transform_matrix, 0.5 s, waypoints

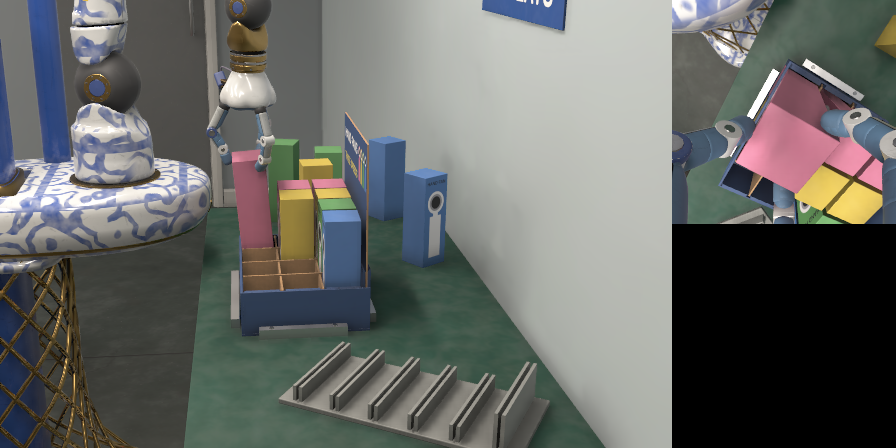R 290 -125 228, -3 7 -100, 100 -5 -3, 58, tips 0 -33 146, 35 19 146, -33 19 146. Base. Camera 195 -1552 569, 16 94 -31, 99 -17 0
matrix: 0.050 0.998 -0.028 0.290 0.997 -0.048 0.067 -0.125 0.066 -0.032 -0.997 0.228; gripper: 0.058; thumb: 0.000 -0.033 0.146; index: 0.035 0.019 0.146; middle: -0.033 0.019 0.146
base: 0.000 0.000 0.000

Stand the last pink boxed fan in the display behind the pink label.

matrix: 0.061 0.993 -0.104 0.304 0.998 -0.060 0.008 -0.113 0.001 -0.104 -0.995 0.176; gripper: 0.043; thumb: 0.000 -0.029 0.145; index: 0.021 0.015 0.143; middle: -0.020 0.016 0.143
